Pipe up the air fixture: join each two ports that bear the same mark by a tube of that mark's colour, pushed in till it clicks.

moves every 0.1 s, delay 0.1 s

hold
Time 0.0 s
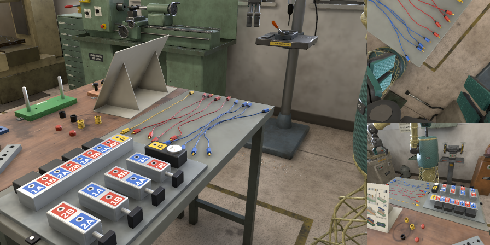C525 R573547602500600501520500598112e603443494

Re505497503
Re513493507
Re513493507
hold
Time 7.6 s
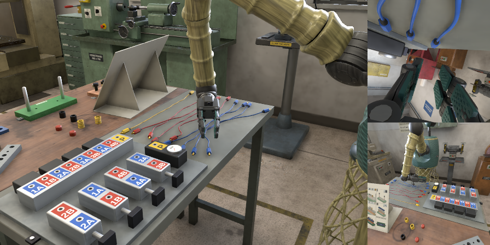C525 R521620493498528404600500498032e513492501

hold
hold
hold
hold
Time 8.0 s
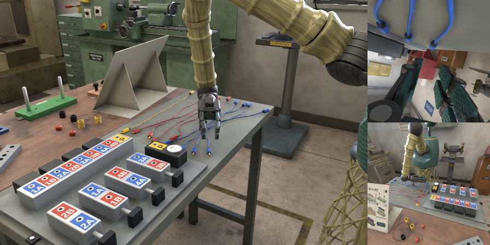C525 R521620493498527404600500498032e513494503

R499504496500500500489
R498508491
R498510490
R498511491
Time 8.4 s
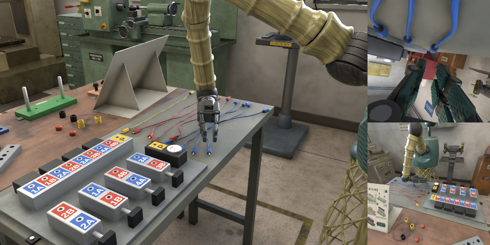C525 R520623491498527404600500498021e512495503

R499513494501500501500
R500513496
R500512498
R500510499e496509501
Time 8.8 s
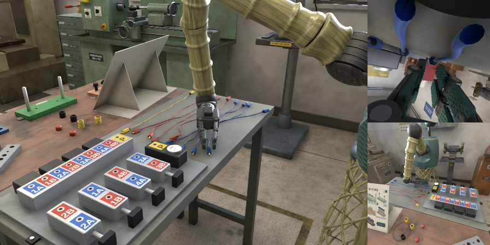C525 R520628489498528404600501498021e511498505

R501506500
hold
hold
R500501501
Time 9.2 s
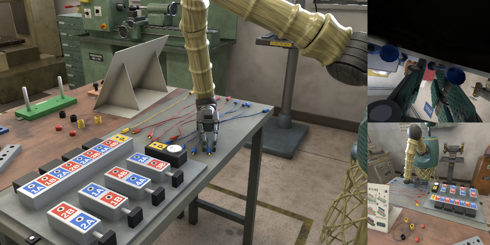C525 R520630489498527404600501498021e510501505

R500499501
hold
R501501500
R501501500
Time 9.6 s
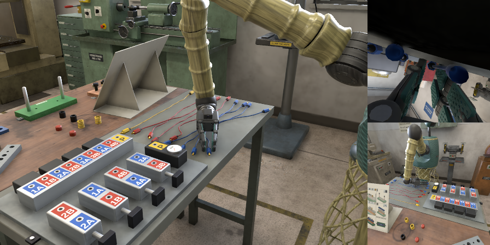C525 R520630489498528404600501498021e510500505

R501501500500500500479
hold
hold
hold
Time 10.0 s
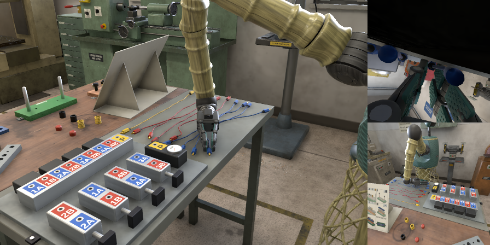C525 R520630489498527404600500498015e510501506

hold
hold
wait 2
R500489500501500500500
R500475499502501500500
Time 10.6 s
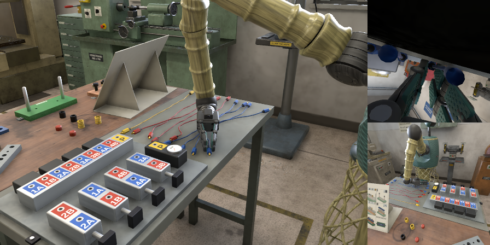C525 R520630489498527404600500498014e510501506

R500462497504503500500e514463470
R501456494507505500500e519456461
R498458487508507499500e523456458
R494464481508507499500e524462457
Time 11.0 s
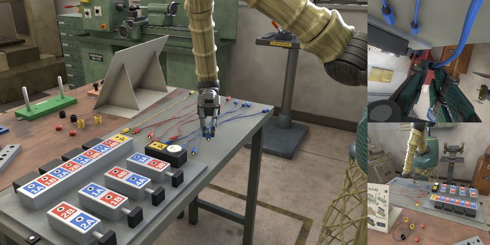C525 R519613488492535407600500492014e516486493

R488471475508507499500e525467451
R482476470509507498500e527470444
R477483464510508497500e530474436
R476488458512508497500e534479430
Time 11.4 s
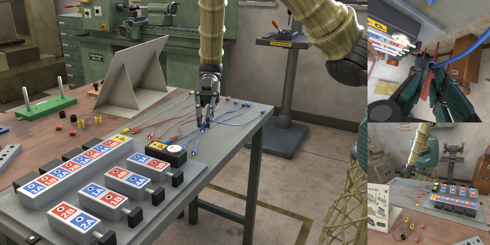C525 R513601476484548414598500481014e528470471

R476491454513508497500e537485425
R475494454514508497500e539491423
R474498455515508496500e542498422
R473500456516508495500e544504424
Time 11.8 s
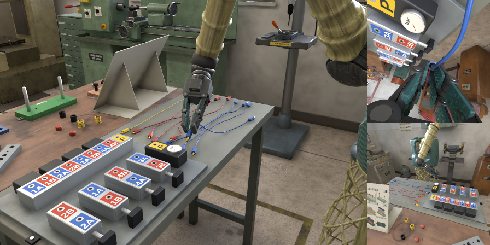C525 R501598457477565428595499469014e543463439

R474500456516507494500e545510429
R475499457517506494500e543513438
R476500459517505493500e538503462
R476500461516504492500e529492486
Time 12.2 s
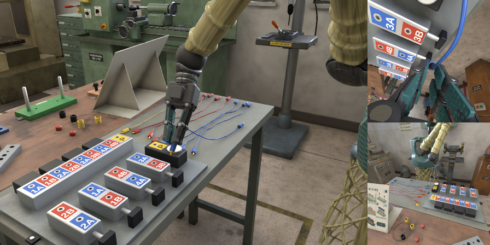C525 R490598438478583448592499460014e562467408

R475500464516504492500e519491497
R474501466516504493500e510497496
R472502468516503493500e502508489
R471503472516503492500e495518483
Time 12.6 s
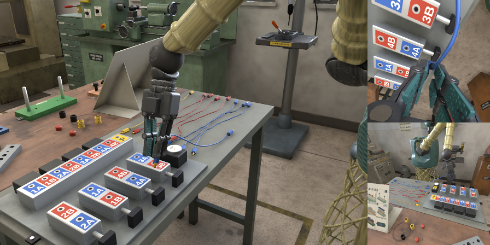C525 R479598422487595471589499454014e571465404

R470504476516504491500e488524482
R469505479516504491500e482527484
R467507483516503492500e475530488
R466508488515502492500e472536488
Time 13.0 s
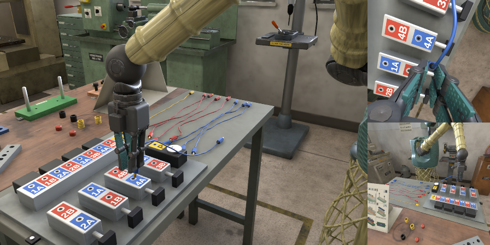C525 R465600411499600496586498450014e566475396

R465509494515503491500e469545486
R464510499515503491500
R460510504511502493500
R458510508507501496500
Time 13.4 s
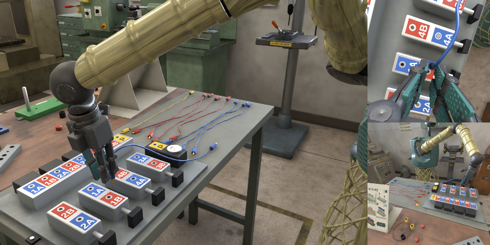C525 R451603409512598516584499447014e552493391

R464508510503500498500
R474505507
R487501503
hold
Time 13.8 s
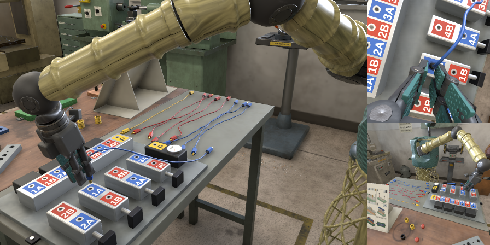C525 R435607412517596522584498446014e538506396

R501499500
hold
R500501500
R501505499
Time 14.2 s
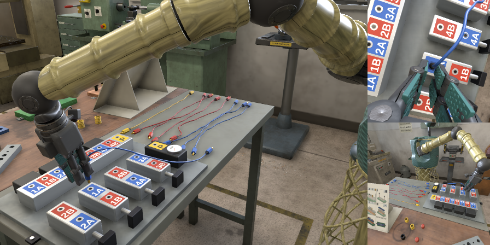C525 R435607412516596522584498446014e537506397

R502508498
R501508499
R500506500
R500505500
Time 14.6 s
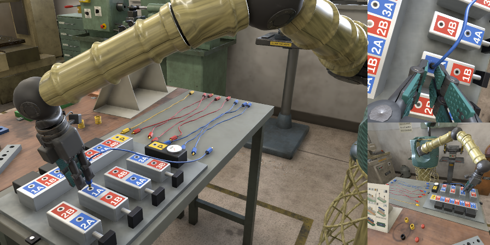C525 R435610412516596522584498446014e537508396

R501504500
R501504499
R500505500
R500504500
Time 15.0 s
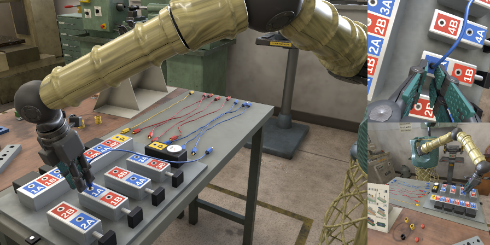C525 R435612412516596522584498446014e536509396

hold
hold
R500507500
R500511500
R500513500
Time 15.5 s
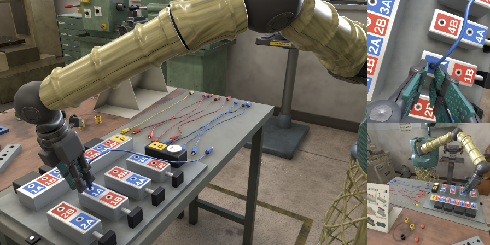C525 R435612412516596523584498446014e536509396

R500514500
R500518501
R500520501
R500520501
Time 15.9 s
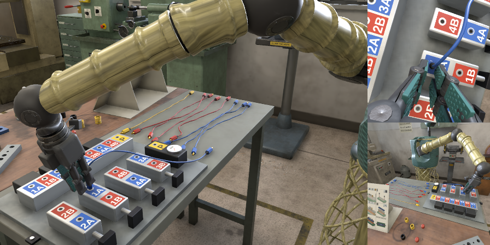C525 R435613412516596524584499446014e535511396

hold
hold
R500512501
R500508501
R500504501
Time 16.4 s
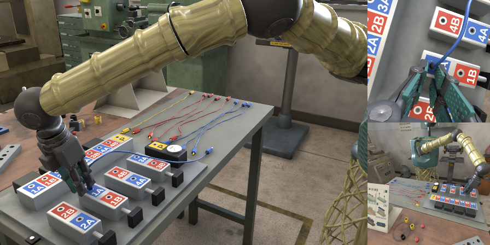C525 R435614412517596524584499446014e535511396

R500500501
R500499500
R500498500
hold
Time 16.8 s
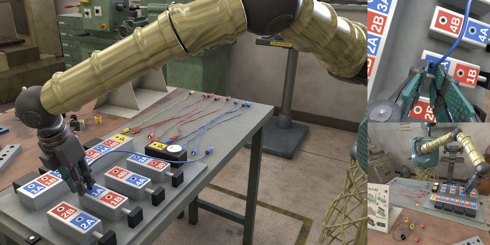C525 R435614412516596522584498446014e536510396

hold
R500498500500500500510
R500498500500500500507
R500499500
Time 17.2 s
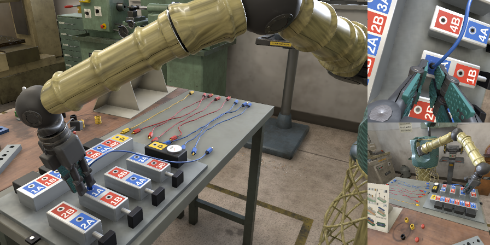C525 R435614412516596522584498446019e536509396

hold
R499494498
R498482495
R496468493e506490500
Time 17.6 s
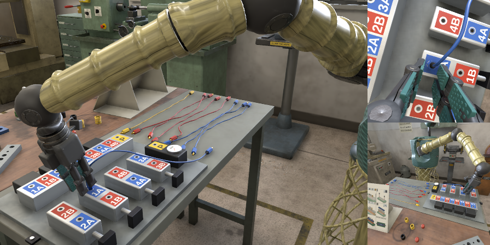C525 R435613411516596522584498446024e536509396

R496457491499499501500e507485501
R498456493497497502500
R504463499494494504500
R513474506491490505500
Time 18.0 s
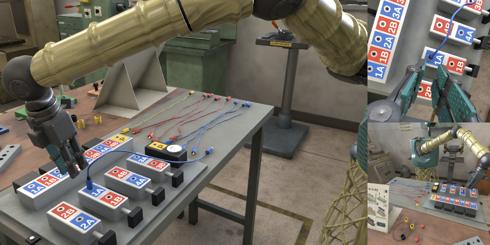C525 R433597408514597520585499448022e539502397

R521483512489488506500
R525489516488487506500
R526493518487486505500
R525496519487486503510
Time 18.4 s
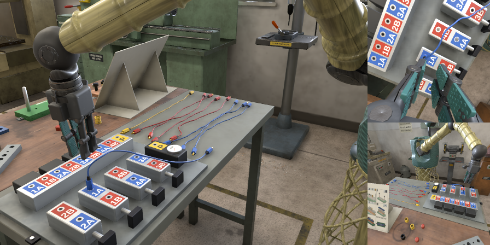C525 R441588413503600506593499463022e549482403

R525498519487486503500
R525500518487486502500
R525500518488486502500e501469548
R524500519488485501500e498474551
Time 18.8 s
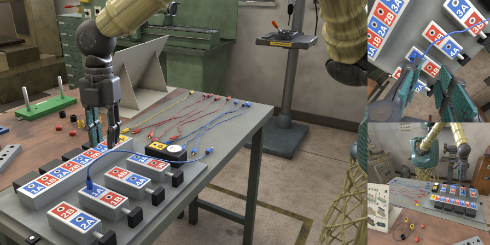C525 R452588421499599487599499485032e553464421

R523501519488485500500e495478556
R522501518489485499500e492483557
R522501518490484499500e491487556
R522501518490483498500e491492554
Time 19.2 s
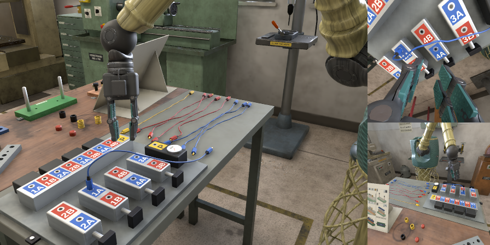C525 R462588430503595470600500507032e551454445

R521502518490483497500e490497550
R519502517491483497500
R519502517492483497500
R519502517492483496500
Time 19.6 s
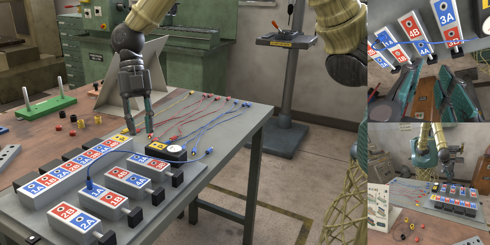C525 R471589437515590458594500533032e547452467

R519502517493483496500
R517502516494483496500
R516502515494482496500
R516502515495482495500
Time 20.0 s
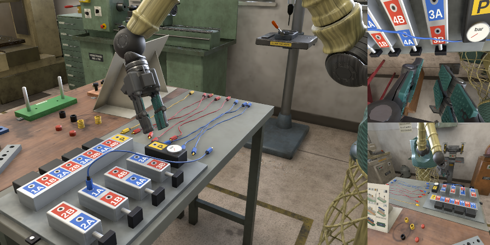C525 R479591445531584455583500556032e543454481

R516503515495482495500
R516503515496482495500
R515502514497482495500
R515502513497482495500
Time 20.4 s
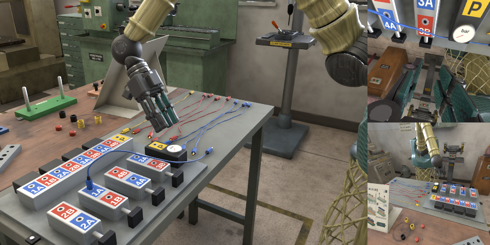C525 R486592452549577459564500577032e539459489

R515502513497481495500
R514503513498481495500
R513503513498482495500
R513502512498482495500
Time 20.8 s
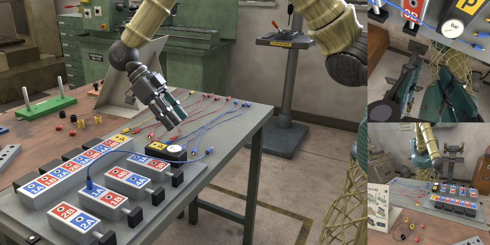C525 R492593457562572470543500590032e535462490

R514502512499481496500
R514503511500481496500
R513503510500481496500
R512503510500481496500
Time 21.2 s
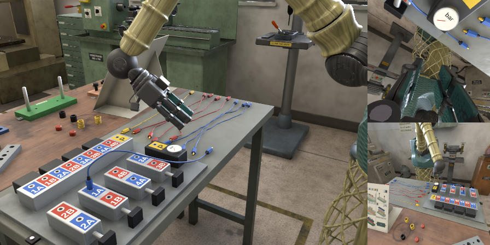C525 R498594463574567490513500599032e532465489

R512504511500481496500
R512504511501481496500
R512504510501481496500
R512505509501481497500
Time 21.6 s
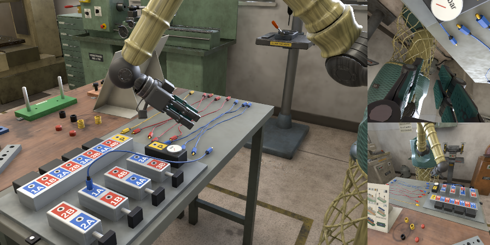C525 R503596468578562512484500599032e531466484

R512506509501481497500
R512506509502481497500
R511506508502481497500
R511507508502481497500e500500485
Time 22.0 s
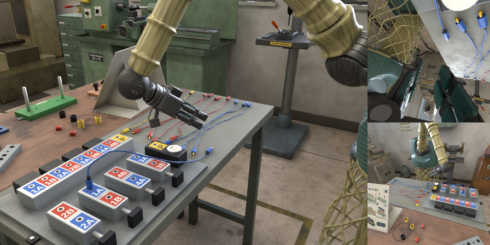C525 R509599472574557535457500590032e530467477

R510508508502481498500
R510509507502481498500
R509510506502481498500
R508511504502481498500
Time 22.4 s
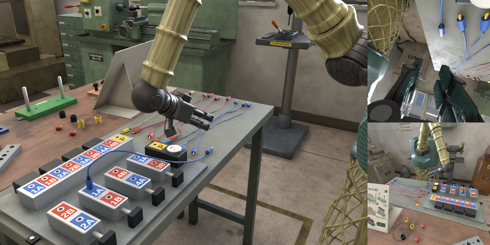C525 R513602476563553557433500574032e530467469

R507513504502481498500e500504477
R505515503502481499500e499507476
R503518501502481499500e498509472
R502521499502484499500e495513472
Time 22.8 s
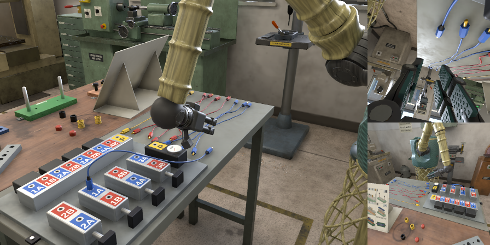C525 R516608478545549574414500551032e530469459

R501524498502488500500e492517475
R500520500501493500500e493515484
Re497507494
R501501500
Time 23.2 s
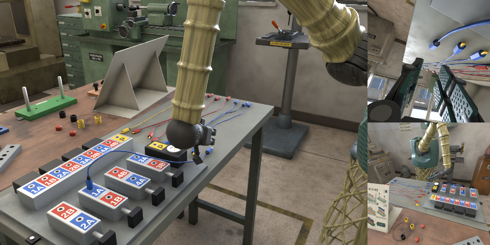C525 R516618478531546583406500535032e527475448

hold
hold
hold
R502507504498499501491
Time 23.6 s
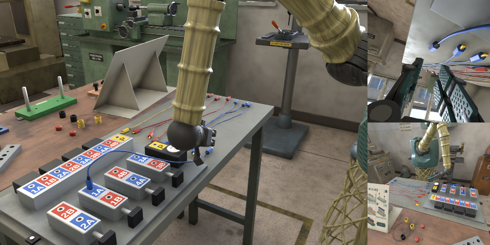C525 R516618478530547583406500534032e527476448

R504513508497498501500
R504516508497498501500
R502517506497498502500
R502517503498499501500
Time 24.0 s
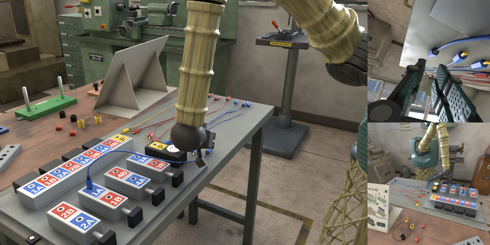C525 R517622480529549582405500533023e526477448

R502514501
R500509500e494507501
R500504500
hold
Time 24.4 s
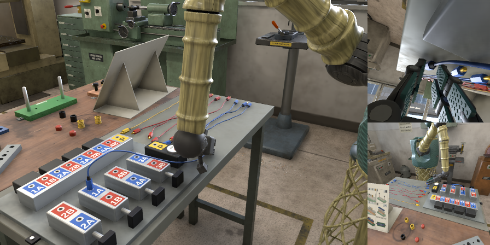C525 R518629481527551581405500531023e523481447

R501501500500500500477
hold
hold
R501501500499500500500
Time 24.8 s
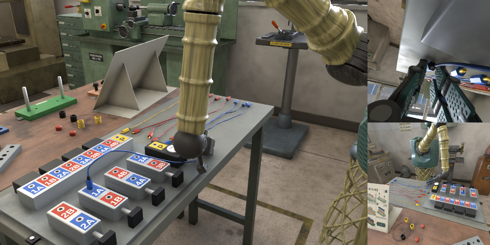C525 R518629481527551582405500531016e523482447

hold
hold
hold
hold
R499488500
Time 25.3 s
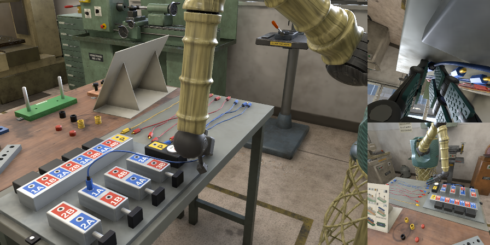C525 R518629481527552581405499531015e523481447

R497475499498502500500
R496464498495507502500e518467532
R495459499493511504500e522462545
R490461497491513506500e523465549
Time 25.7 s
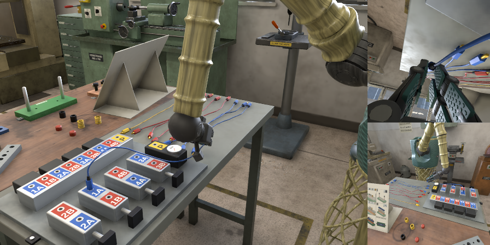C525 R516618481531557576407499538014e528473455

R486466495490514506500
R481471492491514507500
R477476489491514507500
R474482487491514508500
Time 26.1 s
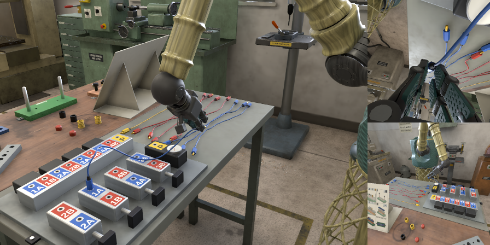C525 R509603478538570560417497556014e537459474

R472487486492514509500e504497524
R471491485492514509500
R471494484492514510500
R470496483493514510500
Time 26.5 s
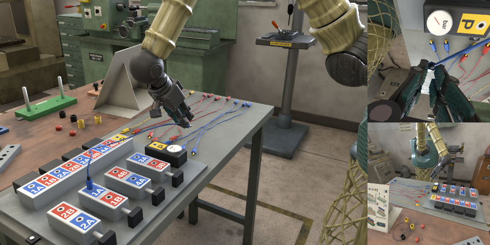C525 R498599473540581544430496571014e540458485

R470498483494514511500
R470500483495514511500e498503504
R470500482495514512500e497503503
R471500482495514512500
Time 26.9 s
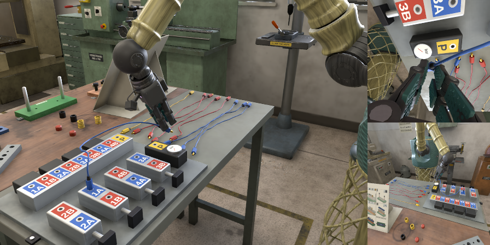C525 R483598465533591526450493586014e539459488

R471500481496514512500
R470500481497514512500
R470500480498514513500
R470501480498514513500
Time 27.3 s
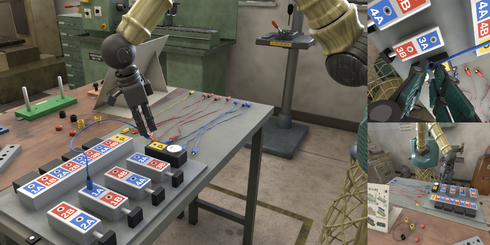C525 R469598457520597516472491595014e538459485

R470501480499514513500
R469501480500514513500e498502473
R469501480501513513500e498504470
R469501479501514513500
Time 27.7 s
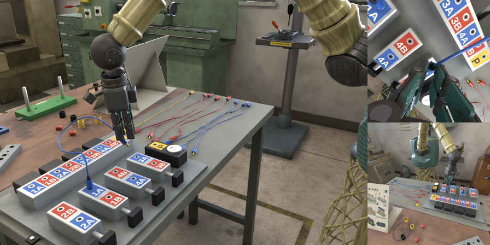C525 R455598448505599512495488599014e537460474

R469502479502514513500
R468502479503514512500
R467502479504514512500
R467502479505514512500
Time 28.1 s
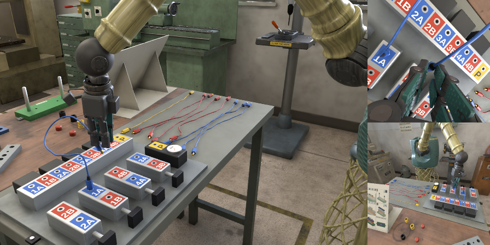C525 R441599439490598516518486597014e536464457

R467502480505514512500
R467503479506514512500
R466503480507514512500
R466505479508514511500
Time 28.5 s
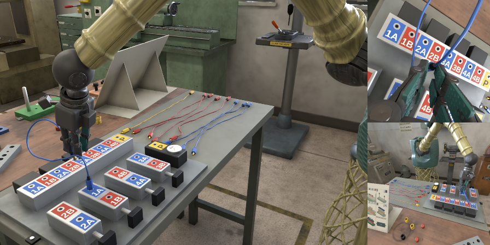C525 R426599430478594527541484590014e535473435

R465506479508513510500e493543455
R462508478507511509500e487547466
R462511479505508507500
R471516485
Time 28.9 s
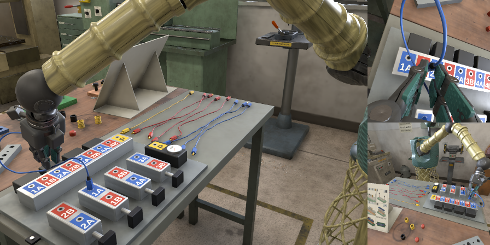C525 R410602421472587541559482578014e531491416

R482517491501501501500
R492510497
hold
hold
